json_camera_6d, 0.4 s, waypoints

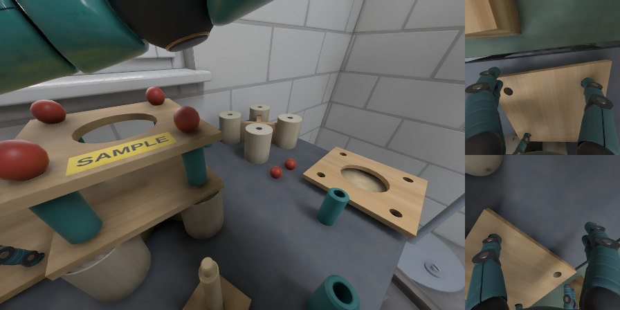R -313 198 176, 2 88 47, -6 47 -88, 126, tips 0 -75 146, 12 74 147, -12 74 147. L -489 179 188, 3 88 48, -46 -41 79, 126, tips 0 75 146, 12 -74 147, -12 -74 147. Base. Head -46 34. Camera 303, 0 -82 -57
{"right": {"position": [-0.313, 0.198, 0.176], "rotation": [0.998, 0.012, -0.056, -0.055, 0.467, -0.883], "gripper": 0.126, "thumb": [0.000, -0.075, 0.146], "index": [0.012, 0.074, 0.147], "middle": [-0.012, 0.074, 0.147]}, "left": {"position": [-0.489, 0.179, 0.188], "rotation": [-0.889, 0.246, -0.387, -0.457, -0.414, 0.787], "gripper": 0.126, "thumb": [0.000, 0.075, 0.146], "index": [0.012, -0.074, 0.147], "middle": [-0.012, -0.074, 0.147]}, "base": [0.000, 0.000, 0.000], "head": [-0.797, 0.601]}

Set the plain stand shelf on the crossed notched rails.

{"right": {"position": [-0.314, 0.197, 0.175], "rotation": [0.998, 0.012, -0.056, -0.055, 0.467, -0.883], "gripper": 0.126, "thumb": [0.000, -0.075, 0.146], "index": [0.012, 0.074, 0.147], "middle": [-0.012, 0.073, 0.147]}, "left": {"position": [-0.489, 0.183, 0.191], "rotation": [-0.889, 0.245, -0.387, -0.457, -0.416, 0.787], "gripper": 0.126, "thumb": [0.000, 0.075, 0.146], "index": [0.012, -0.074, 0.147], "middle": [-0.012, -0.074, 0.147]}, "base": [0.000, 0.000, 0.000], "head": [-0.797, 0.601]}
